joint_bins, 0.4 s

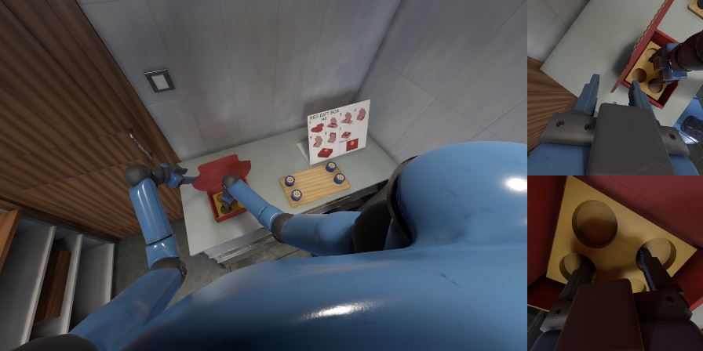R joints -24 20 63 2 -75 -17, 531 -8 19, 11 9 -99, 65 -76 0, 80. L joints 3 17 100 30 -94 -60, 601 137 247, 37 -47 -80, -88 -46 -13, 50. Torso joints 785. Base. Camera 95 -25 897, 50 -19 -84, -35 -94 0

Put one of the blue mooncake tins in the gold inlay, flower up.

128 127 134 128 124 128 216 128 128 128 128 128 128 135 128 128 128 128
